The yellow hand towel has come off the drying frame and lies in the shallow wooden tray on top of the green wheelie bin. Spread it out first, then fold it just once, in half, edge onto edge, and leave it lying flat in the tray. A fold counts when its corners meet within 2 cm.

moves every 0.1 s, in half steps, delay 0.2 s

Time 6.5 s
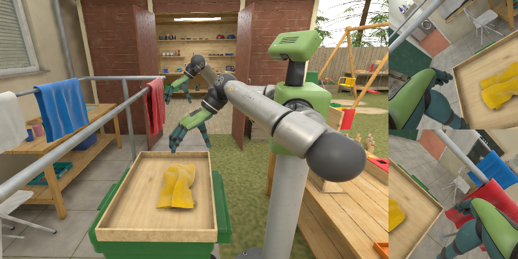C521 R478559510499600500401499485096t515488623i521606624m504606625r487607622l472604602e545556573 L497571402500600500599500516096t515512623i521394624m504394625r487393622l472396602e568547338

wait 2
Li501500500r500511501l500502501
Li502500500m501500500r500542494l502524507
Lm502500500r502564467l506554496
Li502500500r503553448l507562468
Lr502525453l504539454
Ll501513464
Lr500500492l501500485
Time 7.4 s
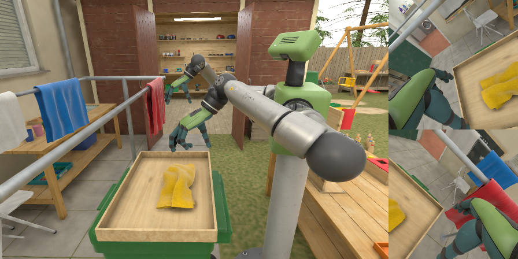C521 R478559510499600500401499485096t515488623i521606624m504606625r487607622l472604602e545556573 L497571402500600500599500516096t515512623i523395624m506394625r489456593l477448599e568547338

Ll501500497
Lr500500498l501500498
Ri501500500r500489501l500498501
Ri502500500m501500500r500458494l502476507 Ll500500498
Rm502500500r502436467l506446496 Ll500500498
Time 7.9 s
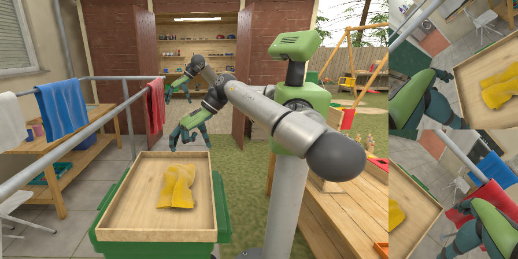C521 R478559510499600500401499485096t515488623i521606624m504606625r487607622l472604602e545556573 L497571402500600500599500516096t515512623i524395624m506394625r490460567l479461562e568547338

Rm502500500r503447447l507438468
Ri501500500r502475452l504461454
Rl501487464
Rl501500485
Ri500498501r500500498l501500494 Li500502501
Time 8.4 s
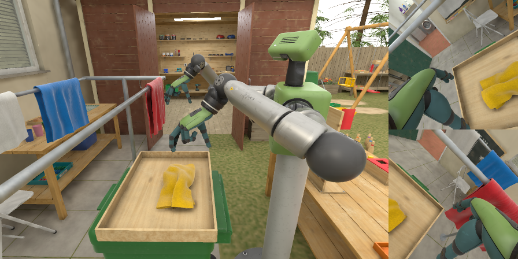C521 R478559510499600500401499485096t515488623i523605624m506606625r490540570l478538570e545556573 L497571402500600500599500516096t515512623i524395624m506394625r490460566l478461560e568547338

R502500501497500501500t500506501i500491501m500494500l501500496 L499504502500502500500t500494501i500509501m500506500
R504502502496502500500t500511501i500486501m500488500 L500512504500504500500t500489501i500514501m500512500e489530500
R505506504489504500500t500511501i500488500m500488500 L500524509500508500500t500489501i500512500m500512500
R506510505482506501500t500512500i500490499m500488500 L499536513500514500500t500488500i500510499m500512500e473590507
R511512509477508503500t500513500i500489500m500488500 L497546516500520500500t500494500i500504500m500505500e475608513
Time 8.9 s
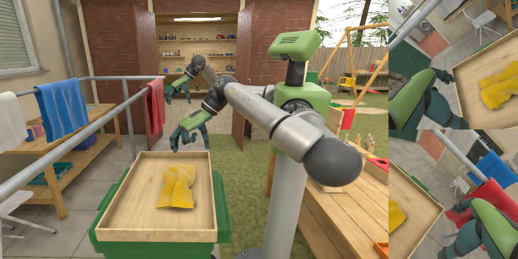C521 R479559510499600497401498486085t515496624i524594626m506598625r490540567l479539560e546557574 L497573403500600500599500514085t515504624i524406626m506402625r490460566l478461560e567550338

R515514511471508502500t500513500i500494500m500488500 L498560519500522500500t500494500i500503500m500505500
R517516512468510503500t500506500i500494500m500494500 L499568522500526500500t500496500i500503500m500502500
R516518514465512504500t500505500i500496500m500495500 L500572524500528500500t500488500i500506500m500505499r500500498l501500498
R517518512463510503500i500498500m500499500r500500499 L498570528500524500500t500497500i500501500m500501500r501500500l500500499
R517518512463510503500t501513499i500494500m500493499r500501498l500500498 L497564536500520500500t500501500i500498500m500501500r500500501
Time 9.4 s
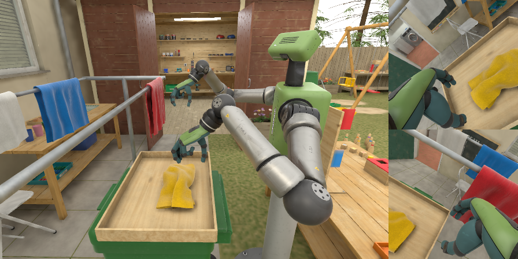C521 R482563511495596472400493495057t515511624i523582625m506583625r490540567l479539560e551567581 L497589408500600500600500493066t515494624i524414625m506411625r490460566l478461560e563577341

R518518513463512503500t500501500i500499500m500499500r500501500l500500499 L497560549500516500500r500500501
R518518513466512502500t500510499i500494500m500494499r500501499l500500499 L496554562500510500500e469518519
R517520512466510502500t499495500i500502500m500502500r500500501l500500501 L494546576500500500500e443546542
R515520511465510504500 L490540590500494500500e424572571
R517520512465510504500 L490534599500490500500
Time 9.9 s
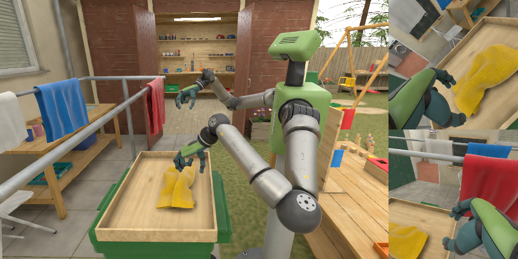C521 R486567514487581442401490508043t515519624i523576625m506577625r490541565l478539559e562583589 L496606421501600500598499479065t515493624i524413625m506413625r490460566l478461559e561587345

R517520510464510501500 L492532604500488500500
R517520512464510501500l501500500 L492532606499486502500
R517520510465512504500 L492532606499486502500
R517520510465512504500 L491532601500488500500
R516518507468510503500 L491534593500490500500
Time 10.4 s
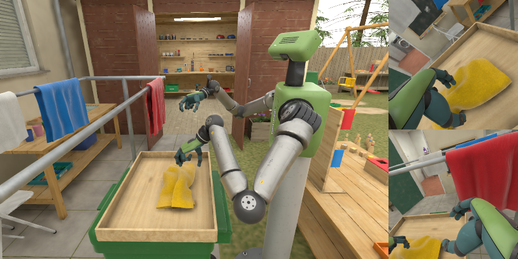C521 R491572516479557421402492521051t515514624i523579625m506580625r490540566l479539560e575599592 L493615449500600500599500490065t515493624i524413625m506413625r490460566l478461559e540606370

R515518507471508502500 L492540575500490500500
R515516507473508501500 L495544559502492501500
R511512505477508503500 L498546539
R508512501481506503500 L499550522500498500500e509514509
R508510501487504501500 L500548509500498500500
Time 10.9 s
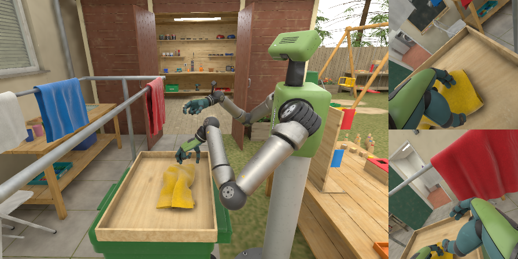C521 R495575518470532410405497531051t515514624i523579625m506580625r490540566l479539560e589612591 L491625470500600500600500499065t515493624i524413625m506413625r490460566l478461559e533616394

R505506502488502501500 L499538502
R504504502491502500500 L500530500
R502504501496502500500 L500522500
L500512500m501500500
hold
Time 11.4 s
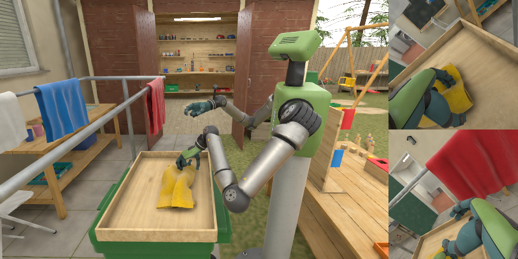C521 R496577518467522408406500534051t515514624i523579625m506580625r490540566l479539560e596618588 L491636472500600500600500500065t515493624i524413625m506413625r490460566l478461559e536619394

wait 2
Lm500501500
hold
Lt500496500i500505500m500504500
Lt500495500i500506500m500505500
Lt500495500m500505500
Lt500495500i500505500m500505500
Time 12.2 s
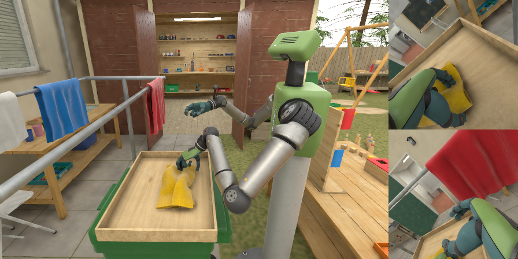C521 R496577518466521408406500534051t515514624i523579625m506580625r490540566l479539560e596618588 L491637472500600500600500500064t515493624i524414625m507414625r490460566l478461559e537619394

Lt500496500i500505500m500505500
Lt500496500i500505500m500505500
Lt500496500i500505500m500505500
Lt500496500i500505500m500505500
Lt500496500i500505500m500505500
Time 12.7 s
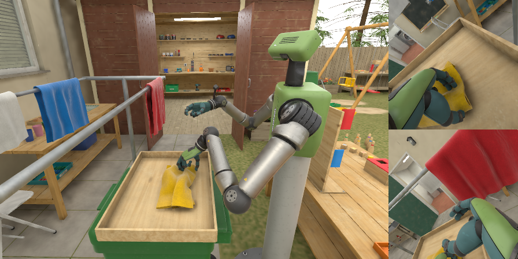C521 R496577518466521408406500534051t515514624i523579625m506580625r490540566l479539560e596618588 L491637472500600500600500500049t515486624i524423625m507421625r490460566l478461559e537619394

Lt500496500i500505500m500505500
Lt500496500i500505500m500505500
Lt500496500i500505500m500505500
Lt500495500i500505500m500505500
Lt500495500i500505500m500505500
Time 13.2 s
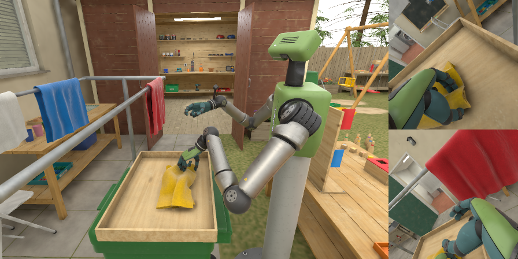C521 R496577518466521408406500534051t515514624i523579625m506580625r490540566l479539560e596618588 L491637472500600500600500500038t515481624i524429625m507428625r490460566l478461559e537619394

Lt500495500i500506500m500505500
Lt500494500i500506500m500505500
Lt500493500i499507500m500505500
Lt501497499i499508499m500506499
Li499509499m500506499
